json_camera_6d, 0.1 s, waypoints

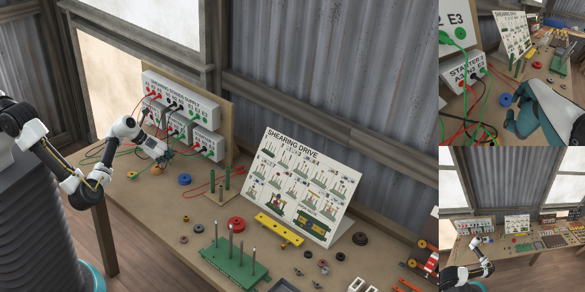R -221 40 1878, 21 47 85, 85 34 -40, 7, tips 18 31 107, 18 63 108, 6 44 74, -10 41 66, -22 40 59. Base. Camera 1271, 0 -81 -59
{"arm": {"position": [-0.221, 0.040, 1.878], "rotation": [0.485, -0.810, 0.329, 0.848, 0.345, -0.402], "gripper": 0.007, "thumb": [0.018, 0.031, 0.107], "index": [0.018, 0.063, 0.108], "middle": [0.006, 0.044, 0.074], "ring": [-0.010, 0.041, 0.066], "little": [-0.022, 0.040, 0.059]}, "base": [0.000, 0.000, 0.000]}

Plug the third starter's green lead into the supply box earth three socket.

{"arm": {"position": [-0.291, 0.033, 1.881], "rotation": [0.289, -0.835, 0.469, 0.948, 0.180, -0.263], "gripper": 0.010, "thumb": [0.017, 0.029, 0.107], "index": [0.017, 0.065, 0.108], "middle": [0.006, 0.044, 0.073], "ring": [-0.010, 0.041, 0.066], "little": [-0.021, 0.039, 0.060]}, "base": [0.000, 0.000, 0.001]}
